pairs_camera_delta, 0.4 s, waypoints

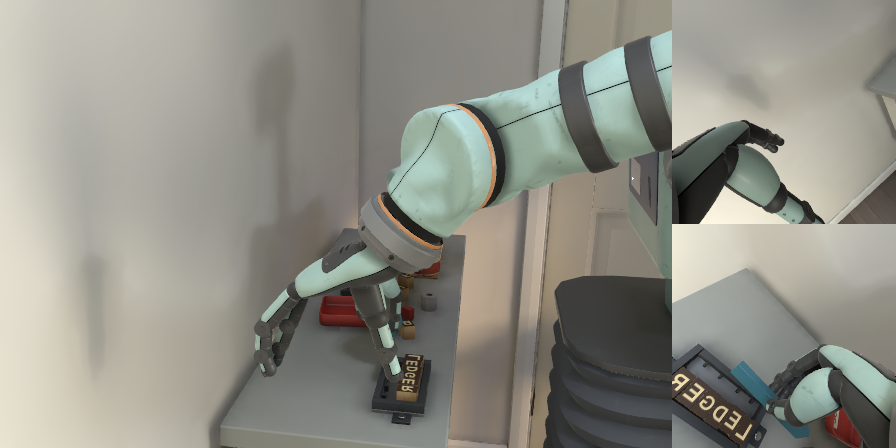R 70 143 1055, 30 93 22, -91 21 35, 3, tips 13 29 104, 20 45 105, 5 45 105. L -3 113 606, 0 96 28, 98 6 -19, 81, tips 13 10 103, 18 -89 104, 3 -90 105. Base. Camera 513, 0 -96 -28

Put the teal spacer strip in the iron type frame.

R: position x=-1 y=+33 z=-36 rotation rx=-2.2 ry=-4.7 rz=-2.1 grip=-3 thumb thumb_x=+1 thumb_y=+11 thumb_z=-4 index index_x=-2 index_y=-6 index_z=-2 middle middle_x=-1 middle_y=-6 middle_z=-3 | L: position x=+0 y=+0 z=+0 rotation rx=-0.1 ry=+0.0 rz=+0.1 | base forward=+0 left=+0 turn_left=+0.0
